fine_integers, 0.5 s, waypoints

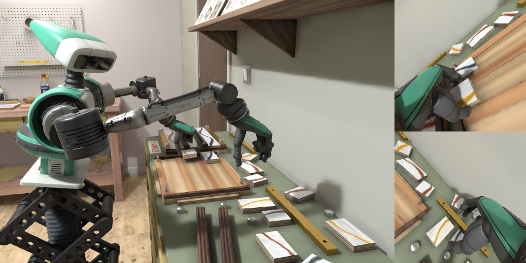R 568 -416 170, 0 1 -100, 96 29 0, 64, tips 15 7 124, 24 86 126, 6 87 125, -10 41 66, -21 39 60. L 465 -13 72, 8 0 -100, -100 -1 -8, 51, tips 15 -15 124, 24 -80 125, 7 -81 126, -10 -43 56, -22 -42 51. Base. Camera 257 -1189 463, 20 95 -25, 98 -21 -2
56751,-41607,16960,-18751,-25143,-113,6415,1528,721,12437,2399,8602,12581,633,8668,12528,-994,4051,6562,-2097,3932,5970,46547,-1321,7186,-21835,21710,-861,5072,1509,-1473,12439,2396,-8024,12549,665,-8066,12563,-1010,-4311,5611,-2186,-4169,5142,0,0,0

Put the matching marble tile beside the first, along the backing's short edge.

56765,-41601,16957,-18751,-25143,-112,6405,1531,694,12436,2387,8569,12581,632,8688,12531,-998,4054,6575,-2064,3935,5973,46291,-1028,5605,-22045,21918,-630,3580,1543,-1840,12386,2343,-7782,12523,593,-7850,12495,-1001,-4270,5602,-2162,-4170,5171,-1,-1,-4
